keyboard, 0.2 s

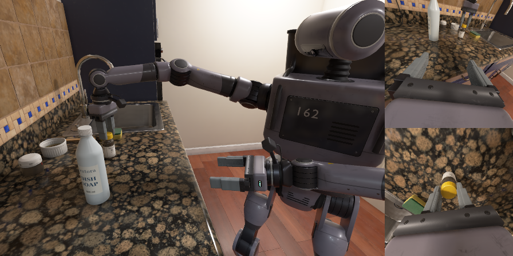R -316 323 681, 0 100 -1, -22 -1 -98, 38. L 81 319 451, -94 20 29, 30 1 95, 94. Camera 425, 1 39 92, 100 -3 0

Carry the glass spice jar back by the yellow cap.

R> z37
